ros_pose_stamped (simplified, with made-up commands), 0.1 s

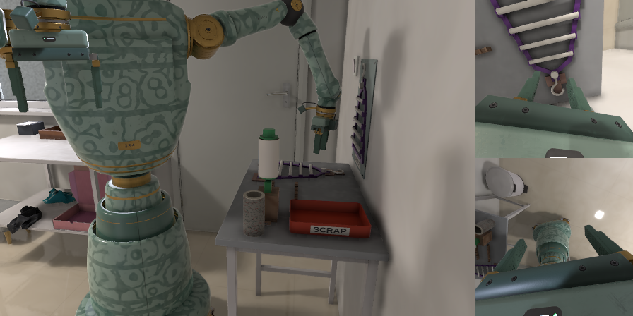R 427 -112 339, 0 0 -100, 0 -100 0, 110. L 118 650 95, -7 -5 -100, -56 83 0, 50. Base. Camera 1089 -22 416, -90 33 -30, 35 94 -1
right_pose: {position: {x: 0.4272, y: -0.1121, z: 0.3393}, orientation: {x: 1.000, y: 0.000, z: -0.002, w: 0.001}}
right_gripper: {position: 0.1100}
left_pose: {position: {x: 0.1180, y: 0.6504, z: 0.0949}, orientation: {x: 0.293, y: -0.955, z: 0.012, w: 0.042}}
left_gripper: {position: 0.0503}
base: {forward: 0.0000, left: 0.0000, turn_left: 0.000}

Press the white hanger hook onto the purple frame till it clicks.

right_pose: {position: {x: 0.4273, y: -0.1124, z: 0.3391}, orientation: {x: 1.000, y: 0.000, z: -0.002, w: 0.001}}
left_pose: {position: {x: 0.1064, y: 0.6306, z: 0.1235}, orientation: {x: 0.294, y: -0.955, z: 0.014, w: 0.043}}
